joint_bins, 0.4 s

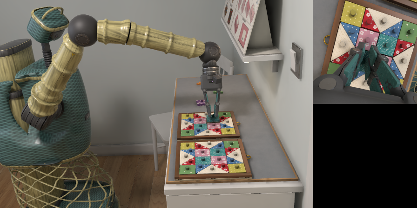R joints 143 16 21 80 -47 -75 110, 851 -297 63, 3 -34 -94, -100 -8 -1, 11. Torso joints 348. Base. Camera 905 -1588 629, -19 91 -37, 98 17 -9

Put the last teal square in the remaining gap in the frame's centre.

127 128 126 131 128 132 130 0 128 128 128 128
